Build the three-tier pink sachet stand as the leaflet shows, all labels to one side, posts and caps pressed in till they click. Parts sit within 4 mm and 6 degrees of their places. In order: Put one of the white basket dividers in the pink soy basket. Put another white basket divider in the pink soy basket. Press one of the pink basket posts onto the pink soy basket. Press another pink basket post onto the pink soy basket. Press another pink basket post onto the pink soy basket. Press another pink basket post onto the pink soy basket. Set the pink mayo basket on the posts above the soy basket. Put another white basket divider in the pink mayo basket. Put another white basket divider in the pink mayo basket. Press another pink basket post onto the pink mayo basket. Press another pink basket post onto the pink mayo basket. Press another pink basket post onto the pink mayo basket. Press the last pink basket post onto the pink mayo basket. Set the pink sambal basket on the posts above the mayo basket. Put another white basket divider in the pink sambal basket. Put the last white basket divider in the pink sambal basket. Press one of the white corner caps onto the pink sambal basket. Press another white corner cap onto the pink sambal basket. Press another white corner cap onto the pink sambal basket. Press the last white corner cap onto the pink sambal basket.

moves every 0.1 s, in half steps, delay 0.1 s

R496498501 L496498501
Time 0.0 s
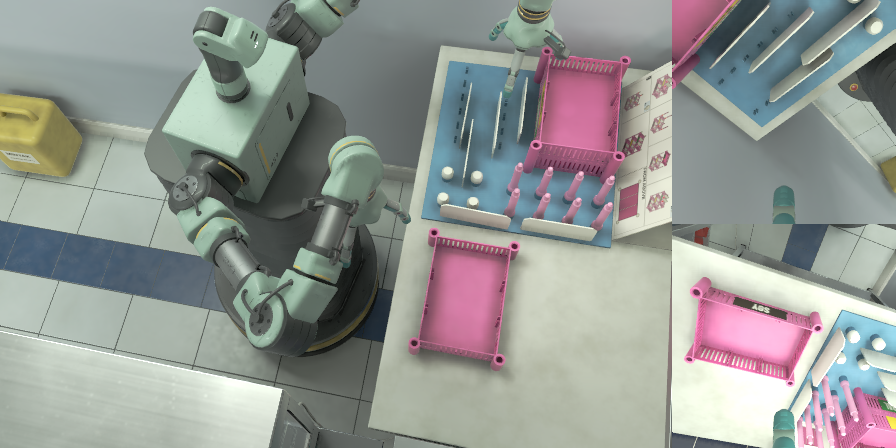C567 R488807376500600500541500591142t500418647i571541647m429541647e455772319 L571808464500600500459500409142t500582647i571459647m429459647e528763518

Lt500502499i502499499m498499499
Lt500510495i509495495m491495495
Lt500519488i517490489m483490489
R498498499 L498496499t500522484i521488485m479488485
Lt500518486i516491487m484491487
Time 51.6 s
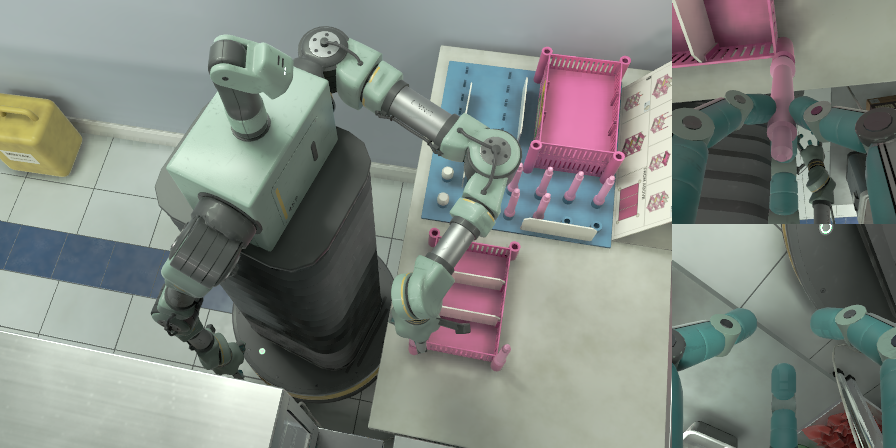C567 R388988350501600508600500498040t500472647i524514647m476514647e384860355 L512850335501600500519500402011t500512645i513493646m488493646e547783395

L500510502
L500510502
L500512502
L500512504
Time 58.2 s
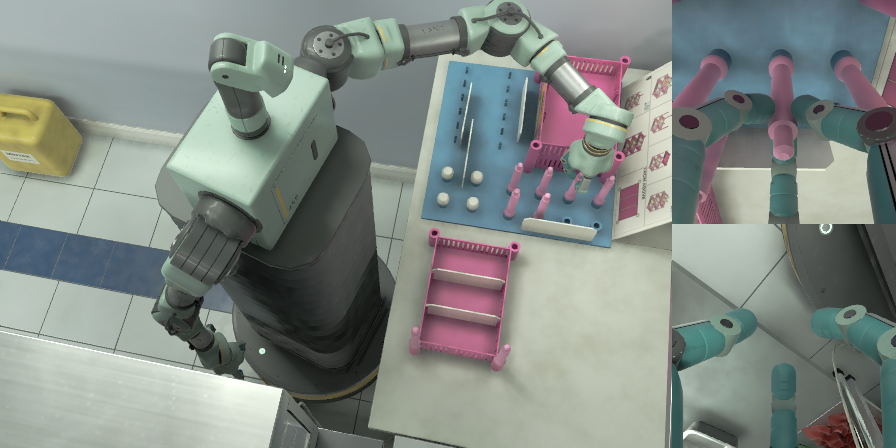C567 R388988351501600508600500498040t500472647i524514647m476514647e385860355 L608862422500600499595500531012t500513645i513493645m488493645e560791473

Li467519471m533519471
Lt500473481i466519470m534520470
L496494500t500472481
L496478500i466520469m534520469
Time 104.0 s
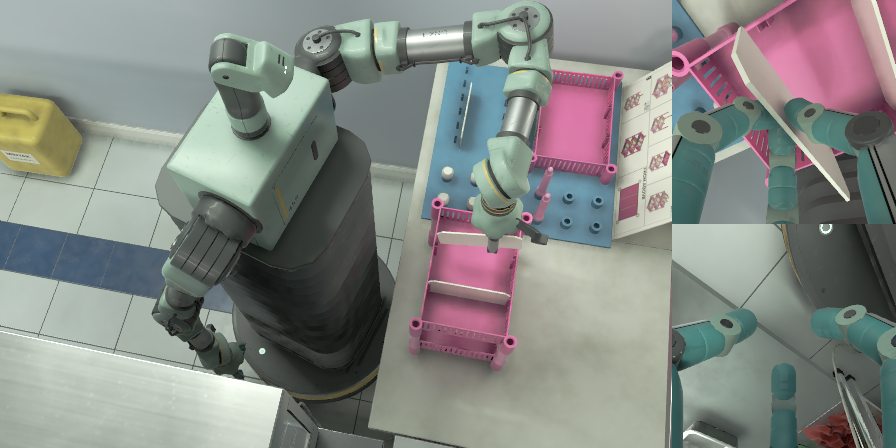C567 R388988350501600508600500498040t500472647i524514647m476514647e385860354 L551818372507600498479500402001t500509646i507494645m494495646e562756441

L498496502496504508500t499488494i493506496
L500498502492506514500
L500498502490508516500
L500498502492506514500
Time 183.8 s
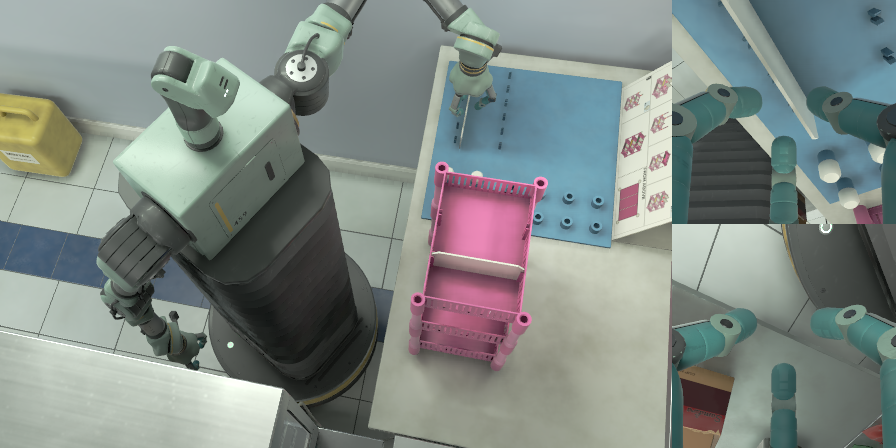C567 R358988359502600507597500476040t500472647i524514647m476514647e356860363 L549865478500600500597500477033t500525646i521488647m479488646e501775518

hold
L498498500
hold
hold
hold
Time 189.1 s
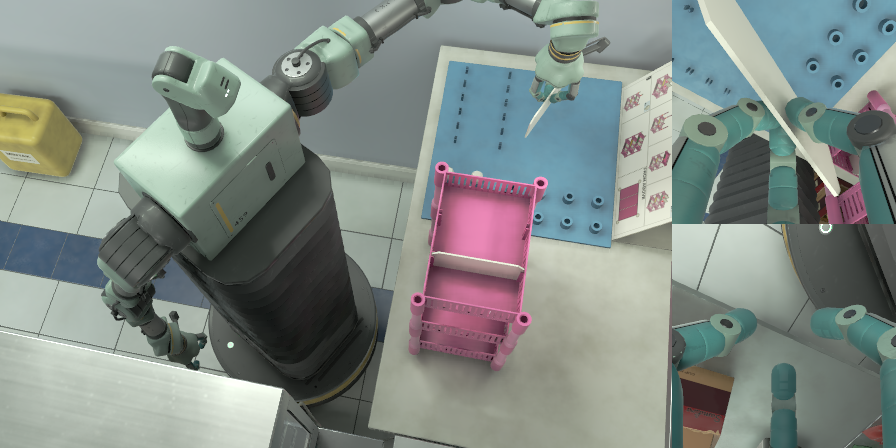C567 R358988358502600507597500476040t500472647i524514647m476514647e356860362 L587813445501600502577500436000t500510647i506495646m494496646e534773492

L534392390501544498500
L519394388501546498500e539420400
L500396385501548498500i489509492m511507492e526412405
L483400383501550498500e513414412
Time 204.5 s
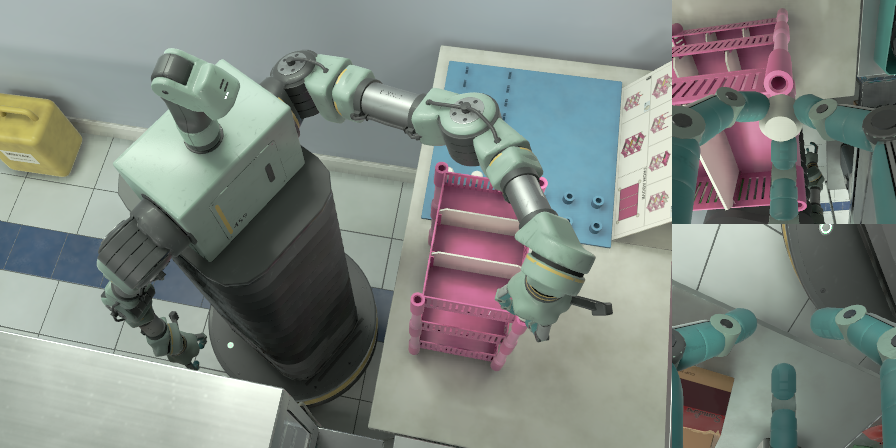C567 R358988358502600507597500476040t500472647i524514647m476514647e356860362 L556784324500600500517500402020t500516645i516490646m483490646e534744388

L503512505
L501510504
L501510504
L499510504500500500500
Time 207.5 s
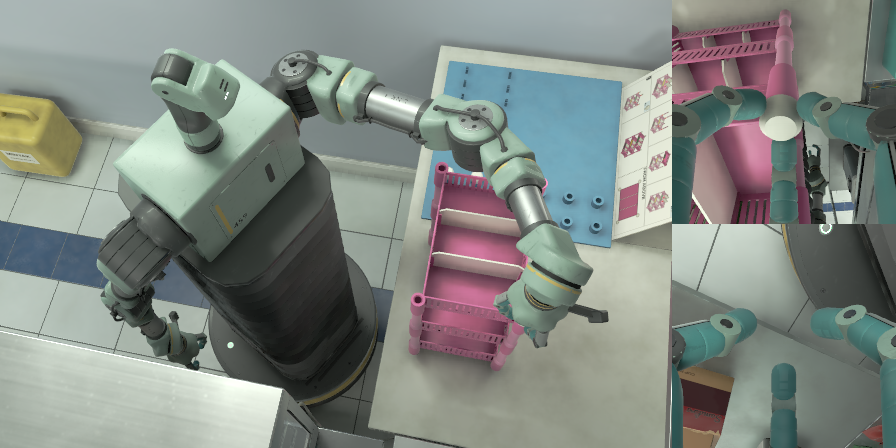C567 R358988358502600508597500476040t500472647i524514647m476514647e356860363 L557793324499600502517502402026t500519646i519489646m480488646e537751389

L504436524500504500500t500515500i511493500m487493500
L510434547500508500500t500518500i514492500m485492500
L520438586500514500500t500514500m489494500
L528446619500520500500t500507500m495497500
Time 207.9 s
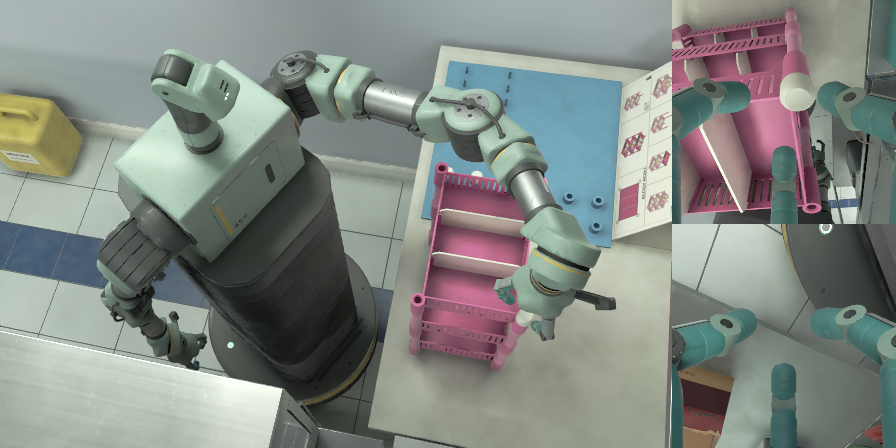C567 R358988358502600508597500476040t500472647i524514647m476514647e356860363 L558782331499600502513502401058t500537646i532482646m467481646e537743394

L532456645500524500500t500503501
L529468656500526500500
L522480661500528500500i501499500e536496652
L514490662500528500500e526506654
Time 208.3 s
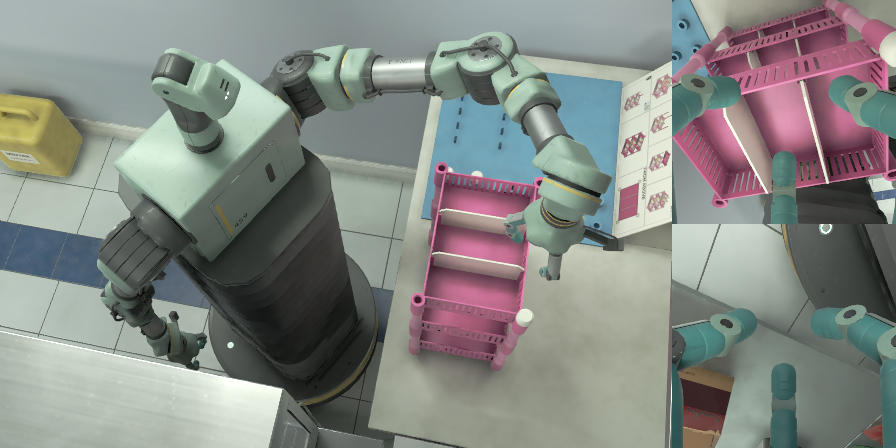C567 R358988358502600507597500476040t500472647i524514647m476514647e356860363 L563776353500600501500501400063t500540647i534481646m466480646e543739413

L505500660500530500500e518514652
L499512659500528502500
L492528655500528502500
L487544652500526502500
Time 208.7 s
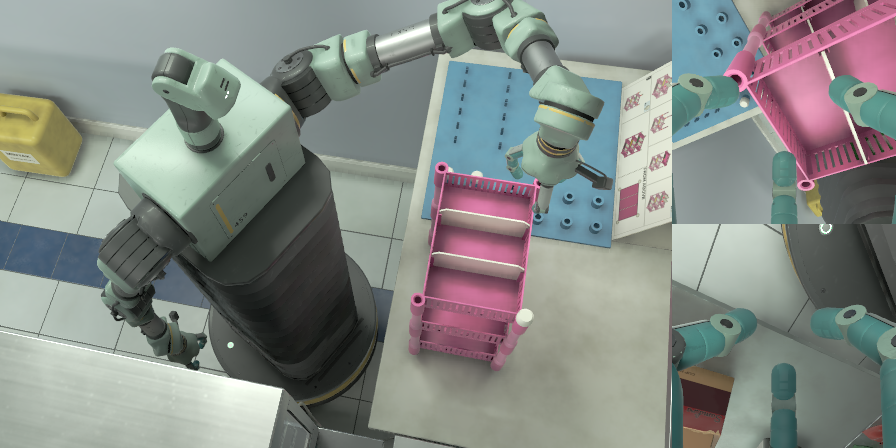C567 R358988358502600507597500476040t500472647i524514647m476514647e356860362 L565778384500600501481501402063t500540647i534480646m466480646e547743448

L482562643500526500500
L478578633500524500500
L476596619500522500500
L475612605502520501500
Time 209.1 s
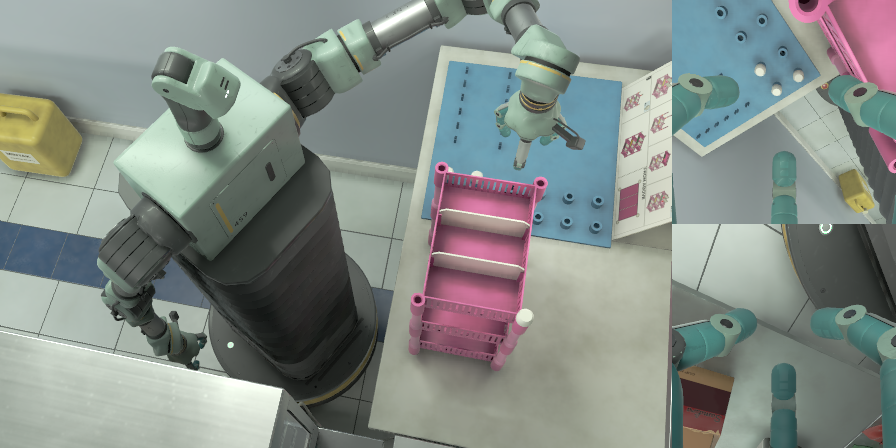C567 R358988358502600507597500476040t500472647i524514647m476514647e356860362 L562791409501600500466500406063t500540647i534480646m466480646e543754472

L473622591502518501500
L473630581500516502500
L475636572500512500500
L475640566500510500500
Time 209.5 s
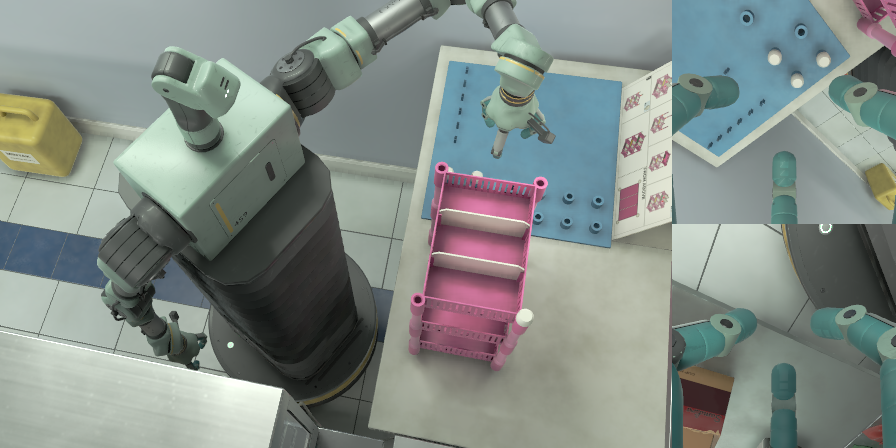C567 R358988358502600507597500476040t500472647i524514647m476514647e356860362 L558814424500600501457500410064t500540647i534480646m465480646e536768489

L477644557500510500500
L479646549500510500500
L482648542500508500500
L484650533
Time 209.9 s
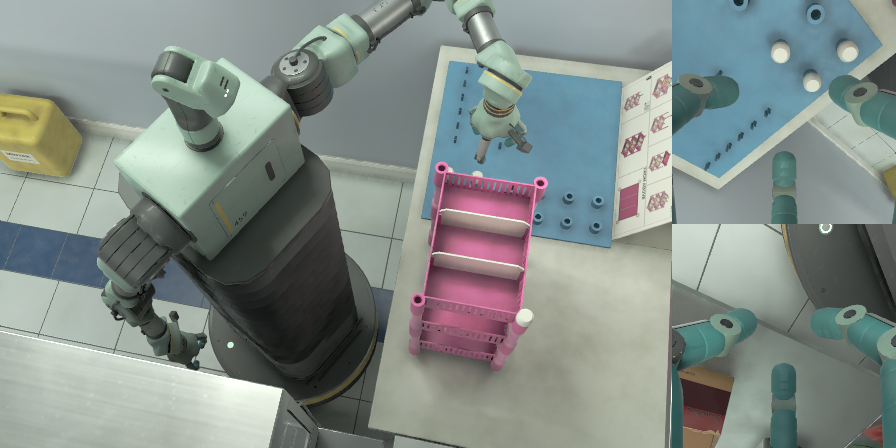C567 R358988358502600507597500476040t500472647i524514647m476514647e356860362 L555841433500600501452501413064t500540647i534480646m465480646e530776497

L487648524498504499500
L491642515
L496618507
L496588501
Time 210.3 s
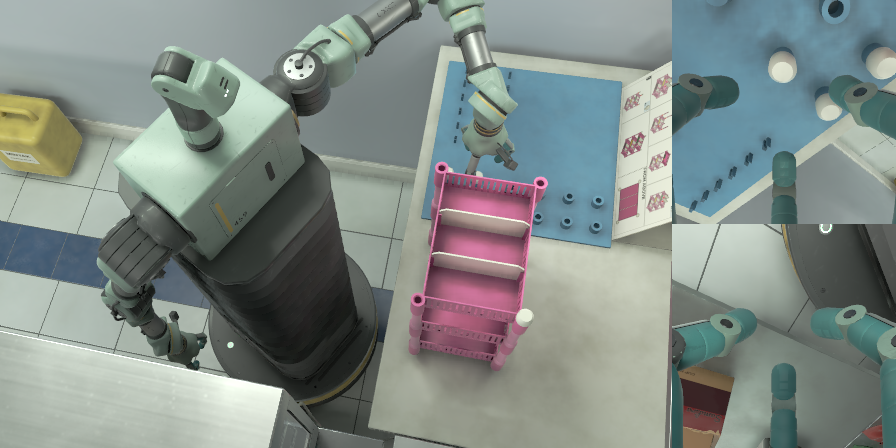C567 R358988358502600507597500476040t500472647i524514647m476514647e356860362 L554866436500600501450500413064t500540647i534480646m465480646e531779496

L496550501
hold
L496504501
hold
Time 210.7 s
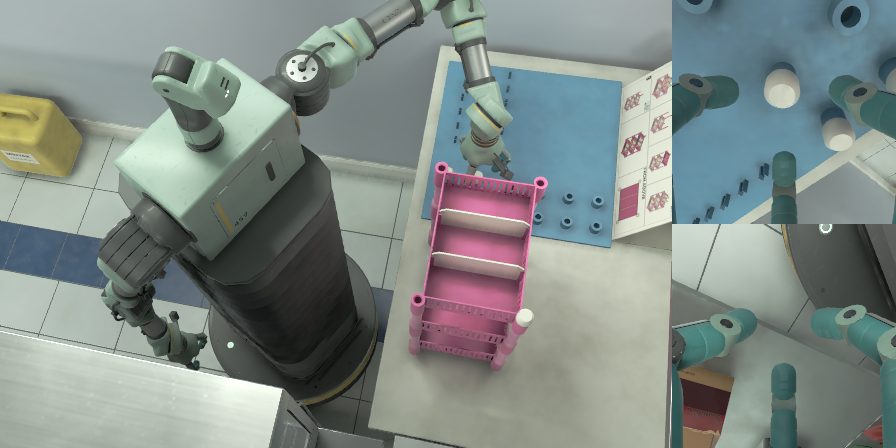C567 R358988358502600507597500476040t500472647i524514647m476514647e356860362 L553873436500600500450500413064t500540647i534480646m465480646e532780494

hold
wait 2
L499494496
hold
hold
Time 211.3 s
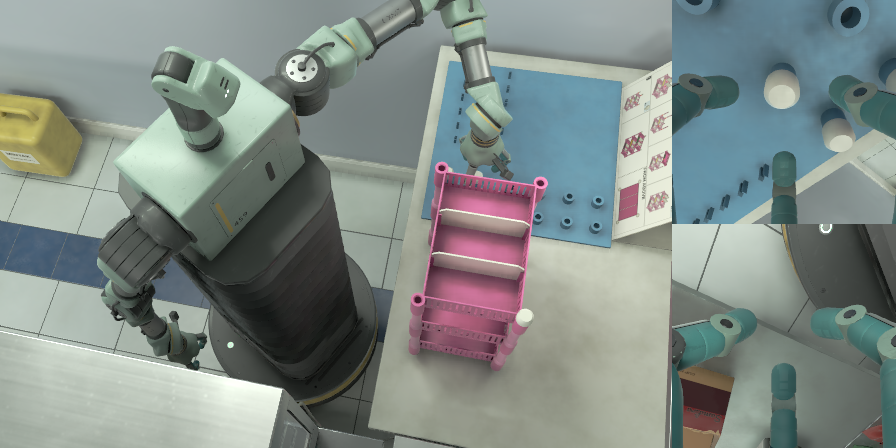C567 R358988358502600507597500476040t500472647i524514647m476514647e356860362 L554873436500600500450500413064t500540647i534480646m465480646e532780494

hold
L497516497t500496500i497502501m503502501
L497534497t500488500i490506501m510505501e518502481
L497542497t500488500i490506500m510506500e517506477
L500536498500500500500t500487500i489507500m511506500
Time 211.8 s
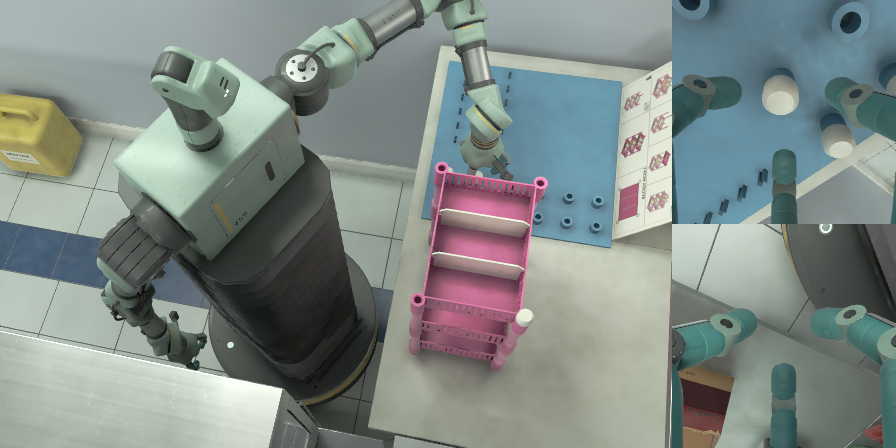C567 R358988358502600507597500476040t500472647i524514647m476514647e356860362 L553877436500600500450500413050t500532647i529483647m471483647e535781492

L498524499t500487500i489507500m511506500
L498514500t500488500i489506500m511506500
Lt500495498i494503497m506504497
Lt500487493i482510489m518510489
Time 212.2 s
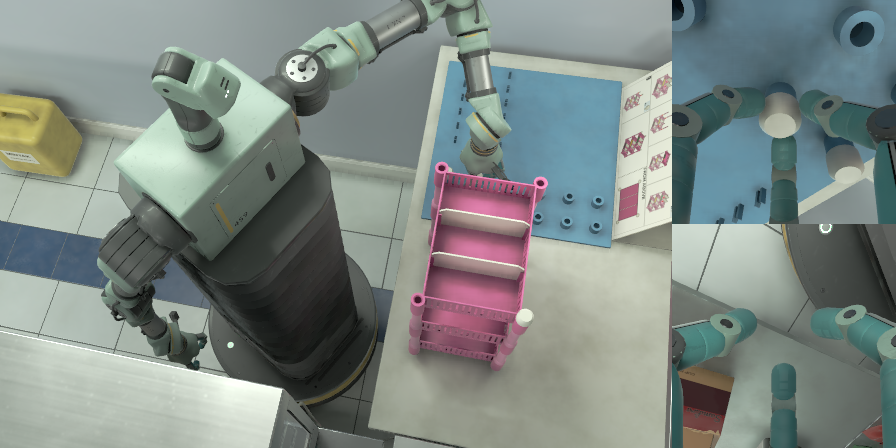C567 R358988358502600507597500476040t500472647i524514647m476514647e356860362 L554881435500600500450500413024t500518647i518490648m482490648e536782490

Lt500478486i471516479m529516479
Lt500473483i466519473m535519473
Lt500472482i464520471m536520471
L496492499t500472482i464520471m537520470
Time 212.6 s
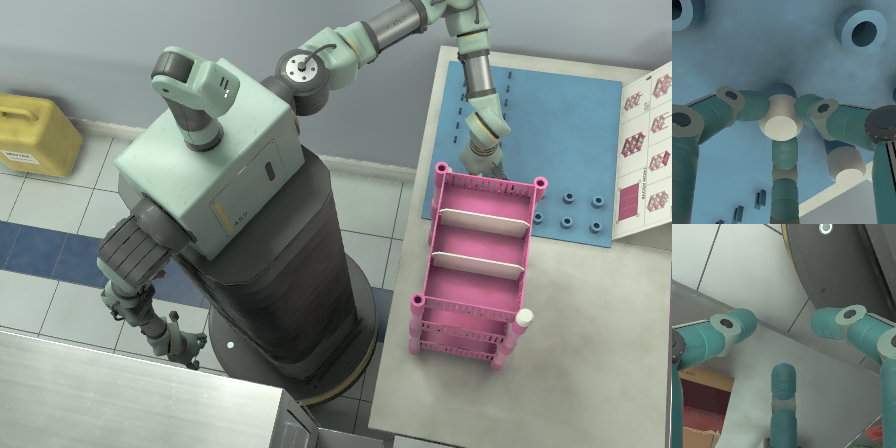C567 R358988358502600507597500476040t500472647i524514647m476514647e356860362 L554881435500600500450500413020t500516645i517491645m483491645e536782490

L496472499
L496444499
L495410497i464520470
L492384494
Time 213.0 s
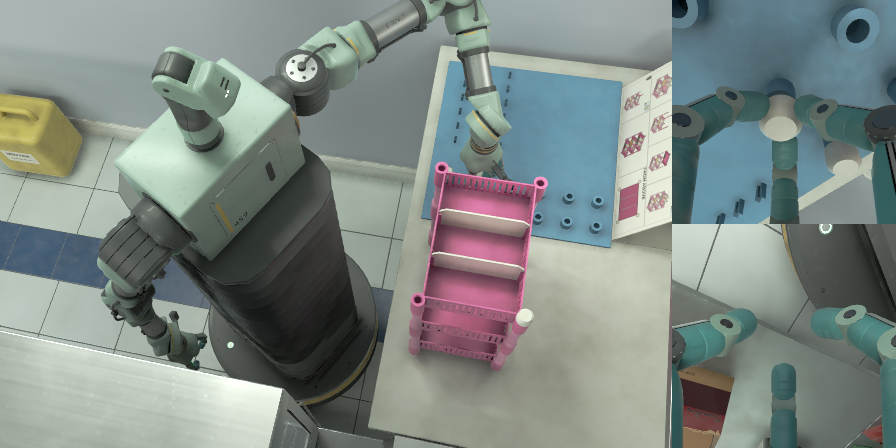C567 R358988358502600507597500476040t500472647i524514647m476514647e356860362 L554876435500600500450500413020t500516645i517491645m483491645e533780493

L487364491
L484352487
L480346485
L477346481502502501500
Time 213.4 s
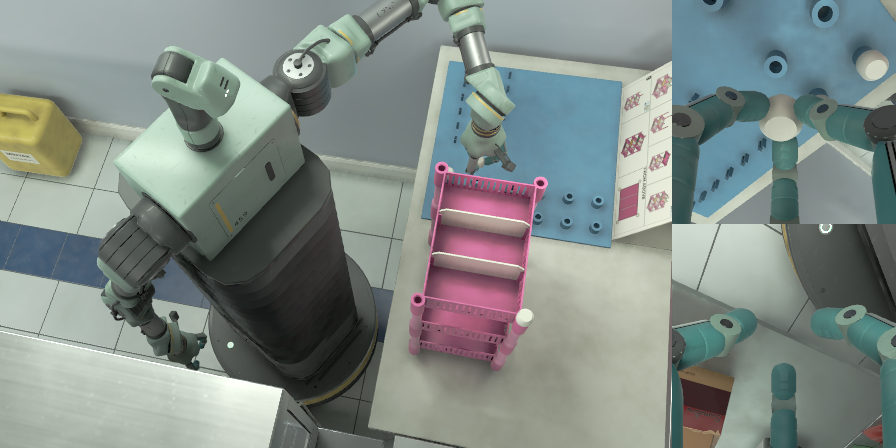C567 R358988358502600507597500476040t500472647i524514647m476514647e356860362 L552852434500600500450500413020t500516645i517491645m483491645e529777498

L473348476
L470348470
L465350466
L461352460500502500500e529454460
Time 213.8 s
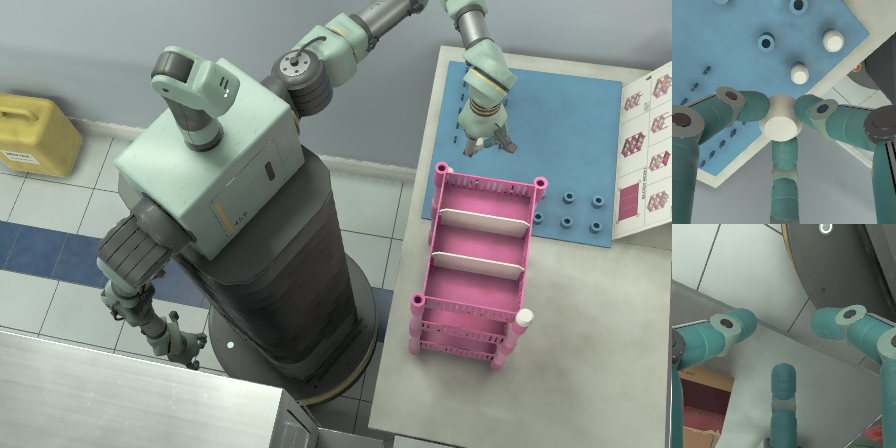C567 R358988358502600507597500476040t500472647i524514647m476514647e356860362 L548826430500600500449500414020t500516645i517491645m483491645e531773496

L455354454
L451358446
L445368436500502502500
L438378425
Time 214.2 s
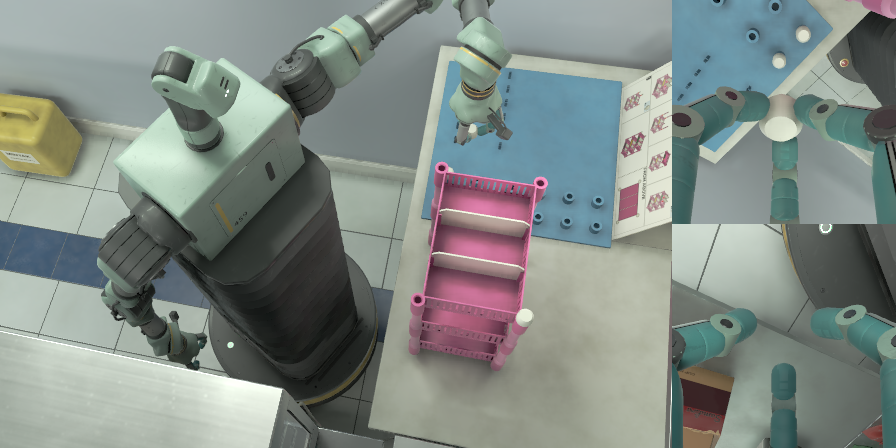C567 R358988358502600507597500476040t500472647i524514647m476514647e356860362 L541801421501600500448500414020t500516645i517491645m483491645e538762486

L432394410500504502500m538519470
L427410397
L425432383502504500500
L427450374
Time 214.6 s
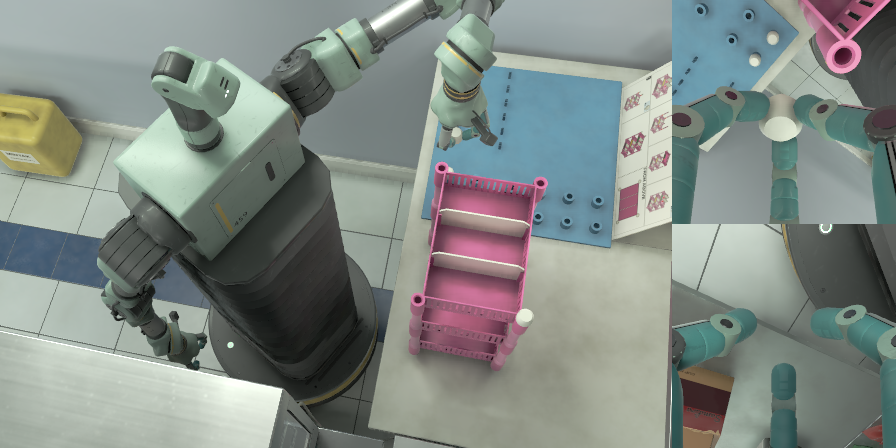C567 R358988358502600507597500476040t500472647i524514647m476514647e356860362 L531785408500600500447500415020t500516645i517491645m483491645e543751471

L431466365500504500500
L438478359
L447490355499504502500
L455500355498504500500
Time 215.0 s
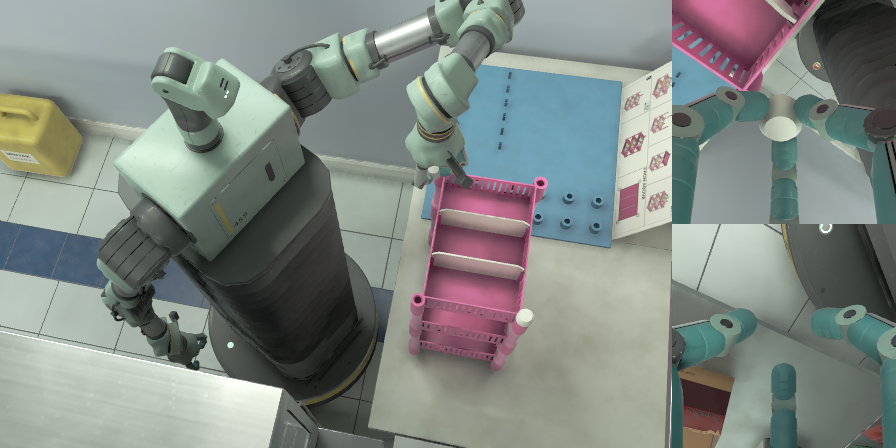C567 R358988358502600507597500476040t500472647i524514647m476514647e356860362 L519778385501600501445501416020t500516645i517491645m483490645e547742444

L463508353498504500500
L471514353498504500500
L480516355498504500500
L486520363
